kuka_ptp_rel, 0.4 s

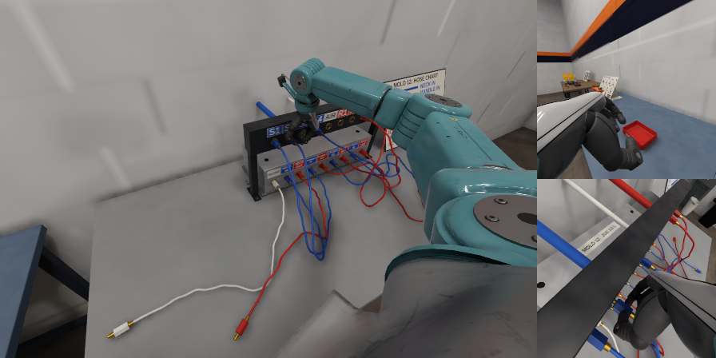R joints 77 67 -68 74 71 -91 114, 506 -520 1049, 25 42 -87, -21 -86 -47, 4, tips 18 33 106, 18 60 108, 7 45 63. L joints -32 38 38 134 22 -50 79, 394 475 1063, 67 -21 -71, -52 -81 -25, 17, tips 17 -25 106, 17 -70 107, 6 -44 74. Torso joints 386. Base. Head -42 42. Camera 105 -56 1449, 55 -50 -67, -67 -74 0

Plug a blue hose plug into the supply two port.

R: PTP_REL {A1 -0.28, A2 -0.15, A3 0.30, A4 0.21, A5 -0.87, A6 1.48, A7 2.19}
R: GRIP(0.0)
L: PTP_REL {A1 0.07, A2 0.04, A3 -0.07, A4 -0.07, A5 -0.02, A6 -0.01, A7 0.01}
L: GRIP(16.6)
